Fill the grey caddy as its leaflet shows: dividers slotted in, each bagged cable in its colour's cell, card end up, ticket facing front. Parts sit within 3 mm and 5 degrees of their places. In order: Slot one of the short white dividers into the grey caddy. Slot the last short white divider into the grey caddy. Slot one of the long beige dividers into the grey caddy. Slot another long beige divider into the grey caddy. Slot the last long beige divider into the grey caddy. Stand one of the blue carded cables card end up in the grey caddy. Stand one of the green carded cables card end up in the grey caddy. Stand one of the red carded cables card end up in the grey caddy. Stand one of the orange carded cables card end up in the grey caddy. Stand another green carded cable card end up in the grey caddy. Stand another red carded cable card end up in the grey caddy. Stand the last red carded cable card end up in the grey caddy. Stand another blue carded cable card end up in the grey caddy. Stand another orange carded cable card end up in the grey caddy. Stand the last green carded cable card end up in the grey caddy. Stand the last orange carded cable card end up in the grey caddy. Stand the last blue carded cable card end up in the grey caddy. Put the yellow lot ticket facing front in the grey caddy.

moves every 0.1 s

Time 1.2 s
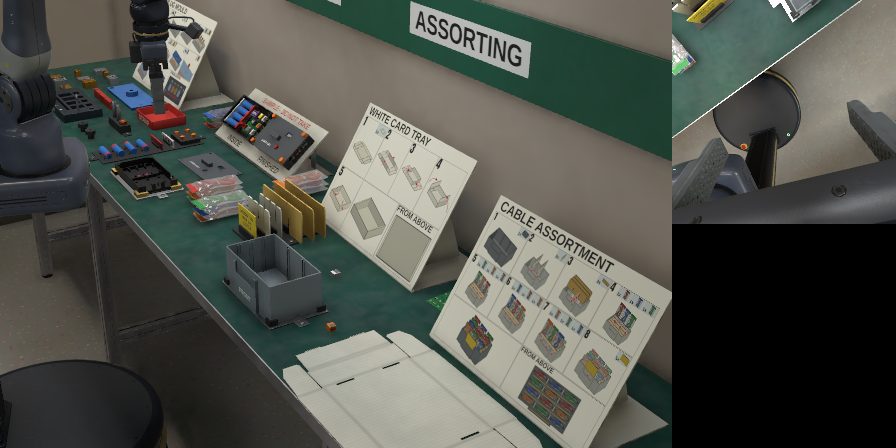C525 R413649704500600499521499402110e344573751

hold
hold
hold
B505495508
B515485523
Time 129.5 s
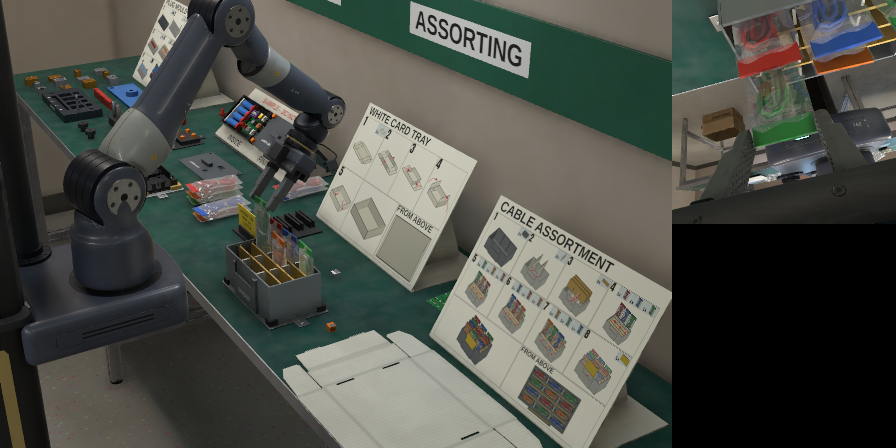C525 R463703698445574462555499417056e450601678

R499524499
R499520499
R500516499500500500500
R500511499
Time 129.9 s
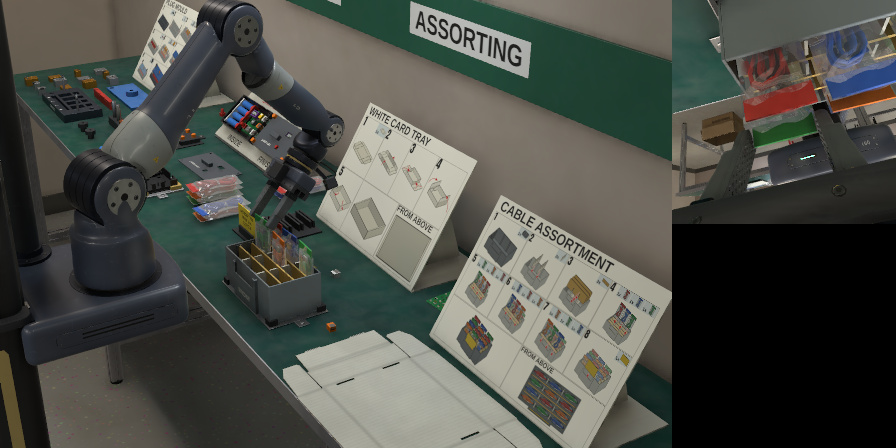C525 R462712698445574462556498417056e453606681

R500506499
R500503499
hold
hold
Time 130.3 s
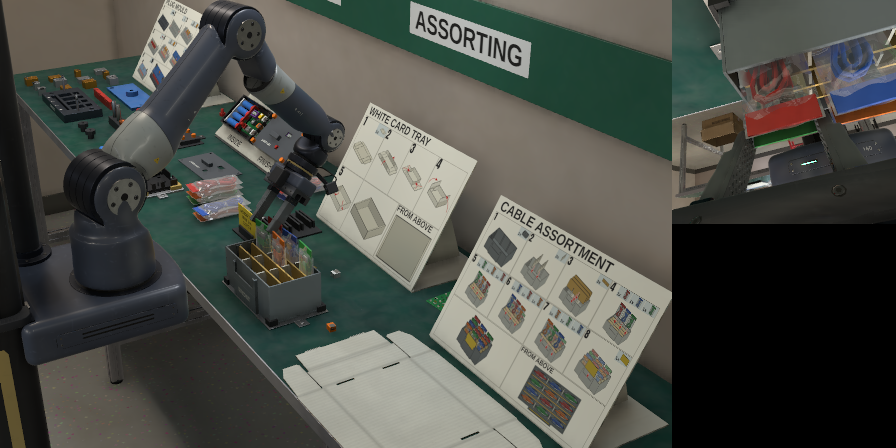C525 R463714698445575462556498417056e453607682

hold
R499499499500500500503
hold
hold
hold
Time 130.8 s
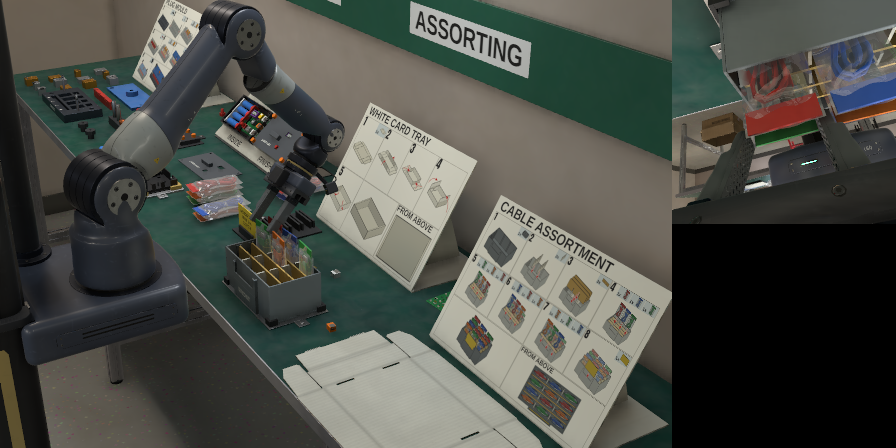C525 R462714698445575462556498417059e453607682

R500493499
R500483499
R499478499
R498478499501500499500
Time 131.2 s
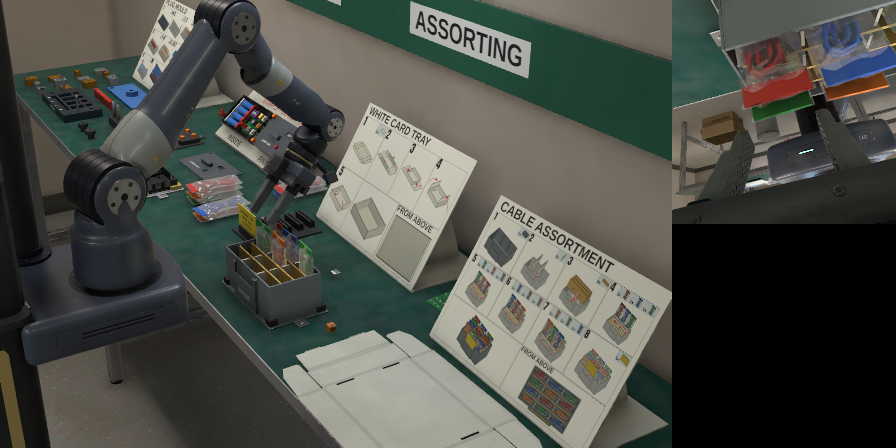C525 R462707698445575462556498417059e451604680

R493483506503501496500
R484489517505501492500
R475494528507501488500
R470496536509501485500
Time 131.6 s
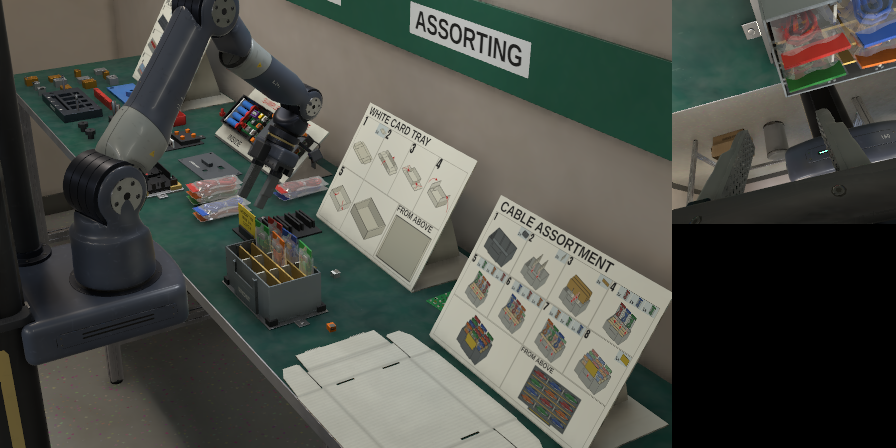C525 R455703708457585470554498416059e442596679

R468499540510501484500
R470503540510501484500
R473507540510501484500
R476510539510501484500
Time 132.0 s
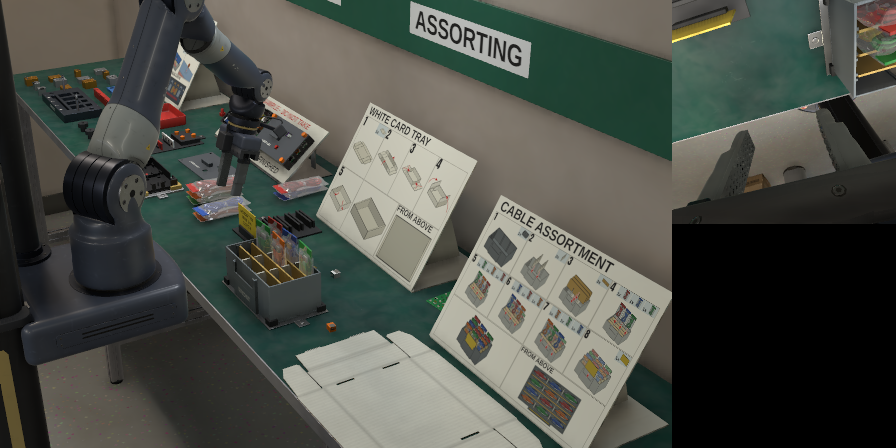C525 R442705726479596483553496415059e427590681

R477512538511501484500
R478514537511501484500
R480515536511501484500
R481517536510501484500
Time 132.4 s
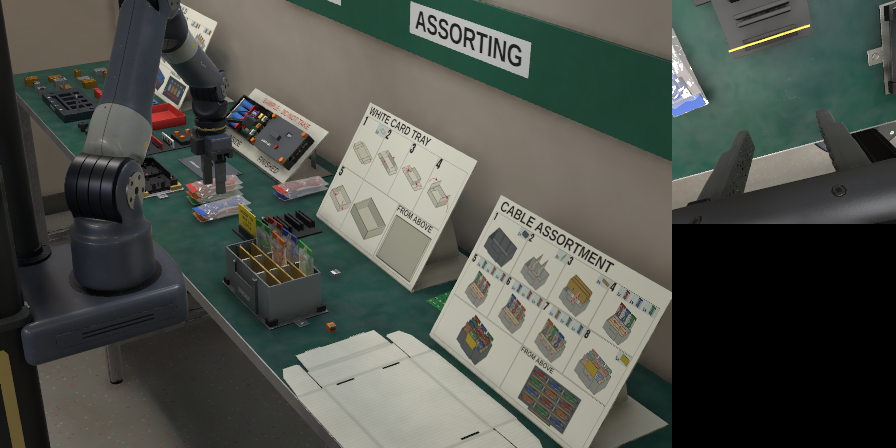C525 R433712743503600498550497414059e417591687

R481517537510501484500
R482517536510501484500
R481516536511501483500
R481515536511501483500
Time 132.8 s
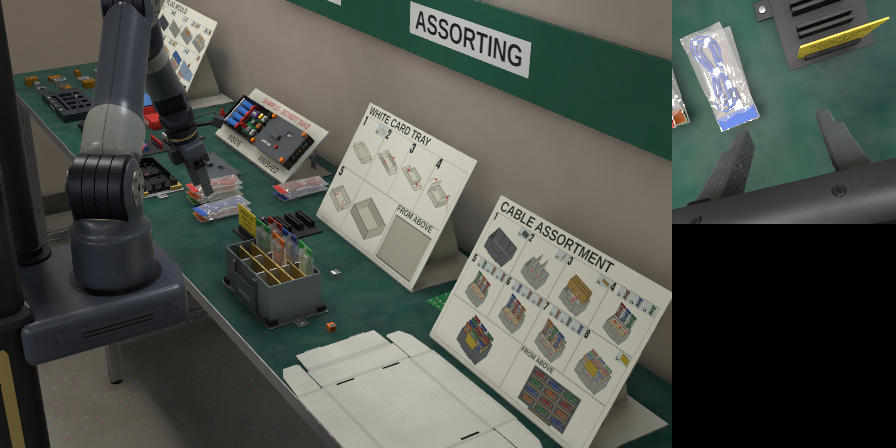C525 R424719760528595512548497412059e406597696

R479514537511501483500
R477514538510501483500
R475512540510501483500
R473510541510501483500
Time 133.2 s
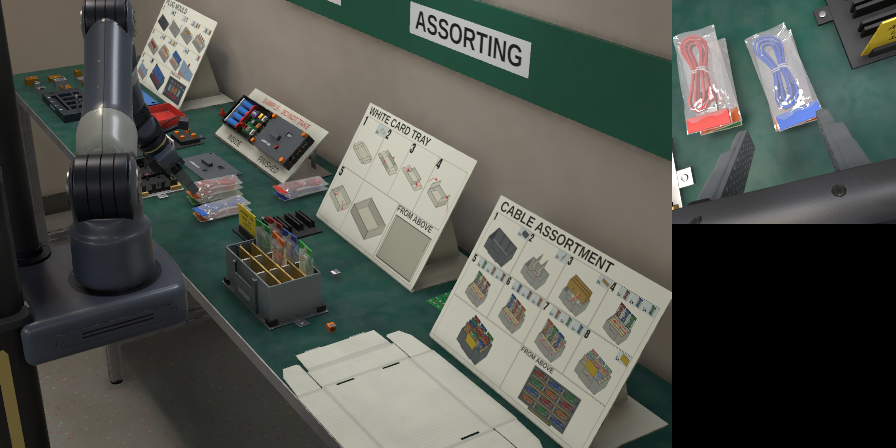C525 R414725777550583524546498411059e392610707

R472508540510501484500
R473505537509500485500
R481503529507500488500
R492504518505500493500
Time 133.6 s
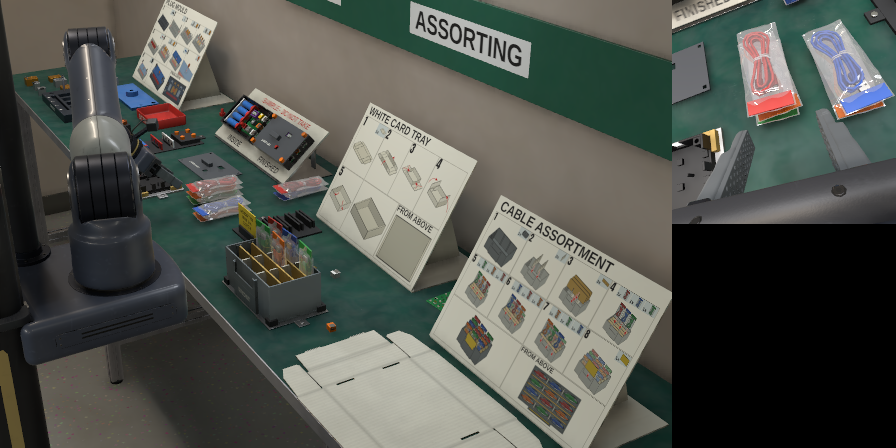C525 R403727792565569532545499411059e380626714

R501503508503500497500
hold
hold
R501500499
hold
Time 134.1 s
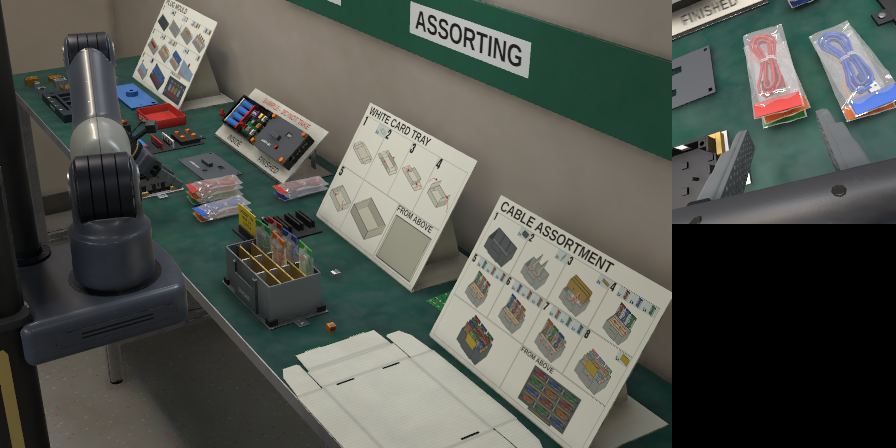C525 R404728793566567534545500411059e379629715

hold
hold
R500499500
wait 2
R501499499
hold
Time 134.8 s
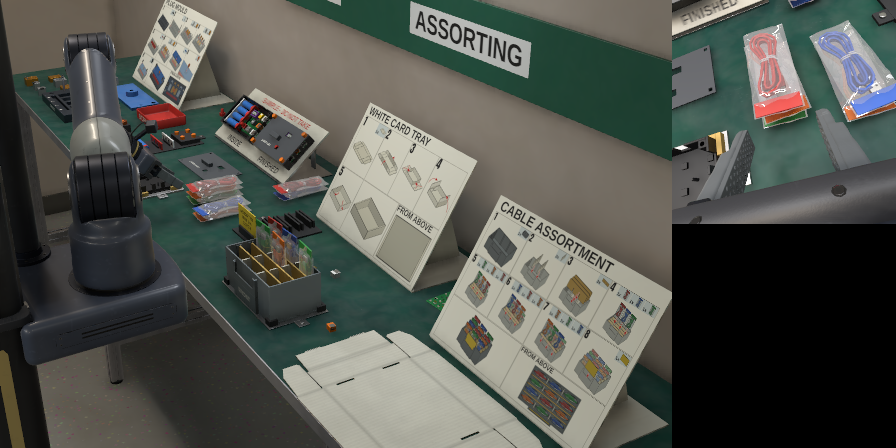C525 R404728793566567534545500411059e379629715

R501500500500500500508
R505503503
R509507506
R511509508
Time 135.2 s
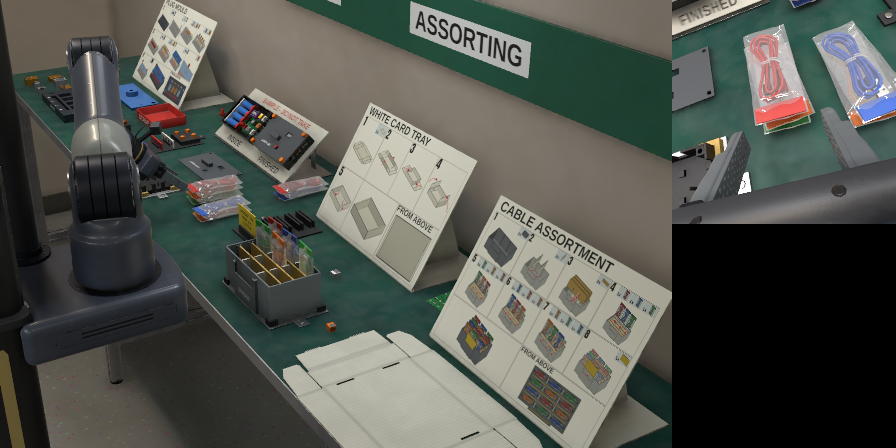C525 R407730795566567533545500411067e381631716

R511509508
R511508507
R511509506
R510508505
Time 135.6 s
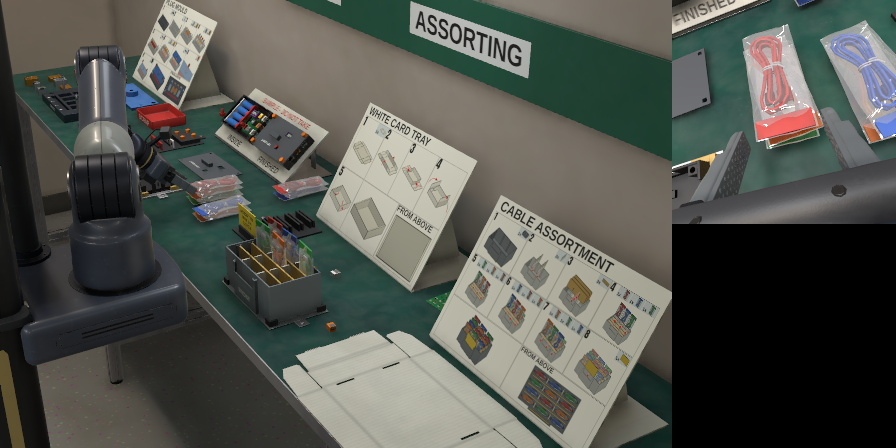C525 R411735799566567533545500411067e383636718

R508507503
R505504501
R502501500
hold
hold
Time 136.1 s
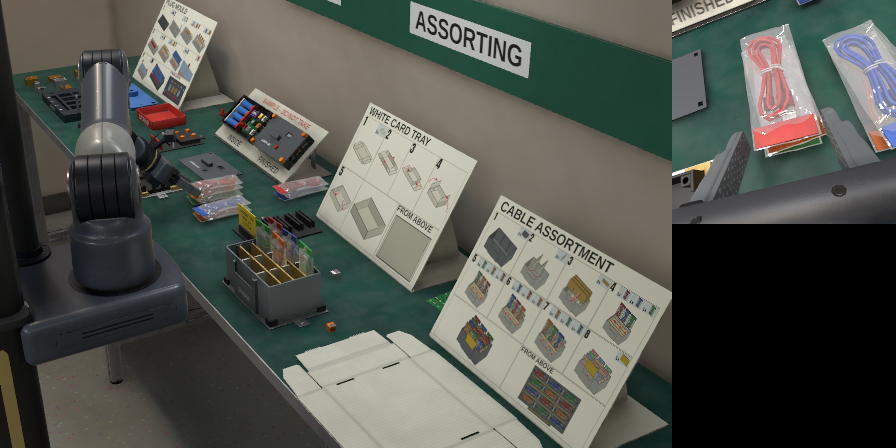C525 R413736800566567534545500411067e385639719

R500499499500501500487
hold
hold
hold
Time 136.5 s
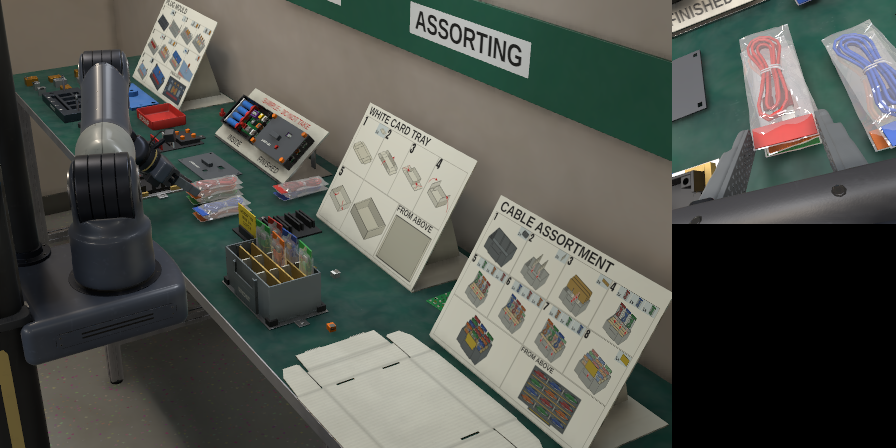C525 R413736800567567533544500410056e385639719

hold
hold
R500487498499500502497
R500474497498500505500
R501465492495500509500
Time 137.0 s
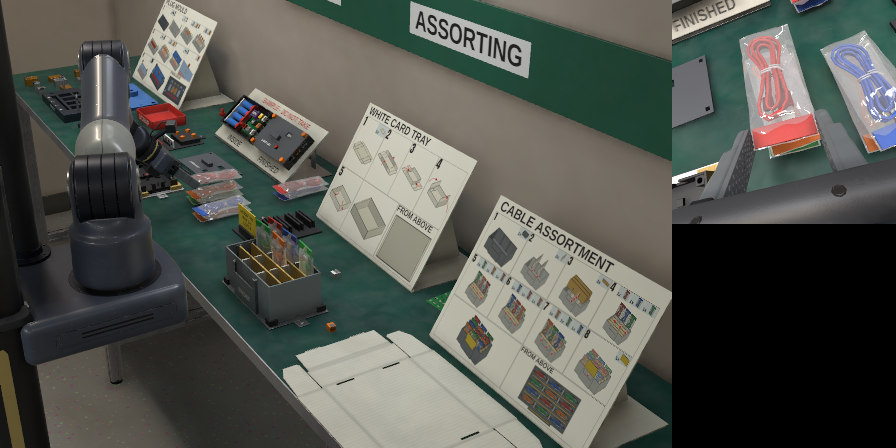C525 R413729799563571531544500410056e386634718

R502463485492500514500
R504465478492500516500
R505466472491500517500
R507470467490500517500
